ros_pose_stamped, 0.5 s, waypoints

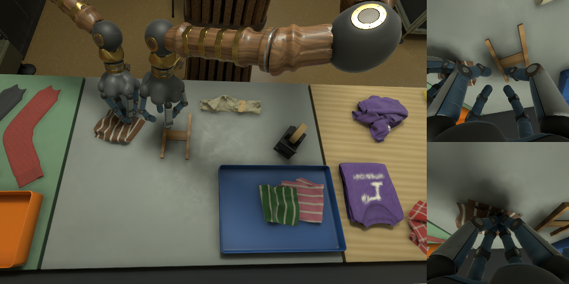R 419 -379 32, 46 1 -89, 64 70 33, 0, tips 0 -10 180, 11 2 183, 0 9 183, -9 0 183. L 451 -234 105, 24 -10 -97, -33 93 -18, 46, tips 0 33 179, 33 0 179, 0 -33 179, -33 0 179. Base. Camera 824 -112 800, -37 7 -93, 1 100 7
right_pose: {position: {x: 0.4194, y: -0.3786, z: 0.0320}, orientation: {x: 0.378, y: 0.895, z: 0.096, w: 0.215}}
right_gripper: {position: 0.0000}
right_thumb: {thumb_x: 0.0000, thumb_y: -0.0100, thumb_z: 0.1802}
right_index: {index_x: 0.0113, index_y: 0.0016, index_z: 0.1825}
right_middle: {middle_x: 0.0001, middle_y: 0.0092, middle_z: 0.1831}
right_ring: {ring_x: -0.0092, ring_y: -0.0004, ring_z: 0.1829}
left_pose: {position: {x: 0.4513, y: -0.2341, z: 0.1047}, orientation: {x: -0.177, y: 0.976, z: -0.073, w: 0.108}}
left_gripper: {position: 0.0462}
left_thumb: {thumb_x: 0.0000, thumb_y: 0.0332, thumb_z: 0.1787}
left_index: {index_x: 0.0330, index_y: -0.0001, index_z: 0.1791}
left_middle: {middle_x: 0.0003, middle_y: -0.0326, middle_z: 0.1789}
left_ring: {ring_x: -0.0330, ring_y: -0.0003, ring_z: 0.1787}
base: {forward: 0.0000, left: 0.0000, turn_left: 0.000}

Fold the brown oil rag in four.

right_pose: {position: {x: 0.4162, y: -0.3789, z: 0.0300}, orientation: {x: 0.378, y: 0.895, z: 0.096, w: 0.215}}
right_thumb: {thumb_x: 0.0000, thumb_y: 0.0180, thumb_z: 0.1617}
right_index: {index_x: -0.0302, index_y: 0.0001, index_z: 0.1509}
right_middle: {middle_x: 0.0002, middle_y: -0.0346, middle_z: 0.1522}
right_ring: {ring_x: 0.0345, ring_y: 0.0001, ring_z: 0.1520}
left_pose: {position: {x: 0.4514, y: -0.2341, z: 0.1046}, orientation: {x: -0.177, y: 0.976, z: -0.073, w: 0.108}}
left_gripper: {position: 0.0465}
left_thumb: {thumb_x: 0.0000, thumb_y: 0.0331, thumb_z: 0.1787}
left_index: {index_x: 0.0333, index_y: -0.0003, index_z: 0.1792}
left_middle: {middle_x: 0.0004, middle_y: -0.0327, middle_z: 0.1789}
left_ring: {ring_x: -0.0323, ring_y: -0.0004, ring_z: 0.1795}
base: {forward: -0.0001, left: -0.0002, turn_left: 0.000}
